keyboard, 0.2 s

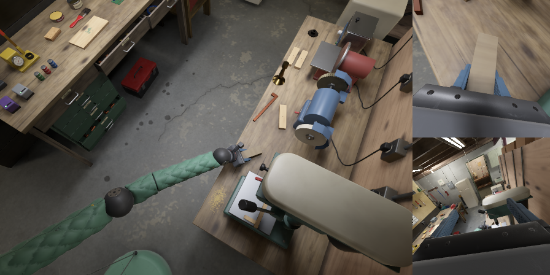R 28 394 -261, 43 7 90, 89 15 -44, 110. L 200 1188 407, 70 66 26, 34 0 -94, 45. Camera 1204, -2 92 40, 100 2 0

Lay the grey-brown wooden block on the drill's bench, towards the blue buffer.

L> a1 f1 z26
